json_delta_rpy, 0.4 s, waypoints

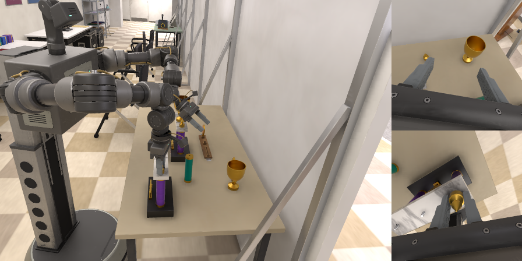R 530 -217 208, 0 0 -100, -3 -100 0, 24. L 655 121 244, 80 -19 -57, -23 -97 0, 80. Base. Camera 720 -1021 786, -8 89 -45, 99 12 7

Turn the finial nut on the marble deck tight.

{"right": {"position": {"x": 0.9, "y": 0.0, "z": -0.2}, "rotation": {"roll": 0.0, "pitch": 0.0, "yaw": 8.2}, "grip": 0.35}, "left": {"position": {"x": 0.0, "y": 0.1, "z": 0.1}}}
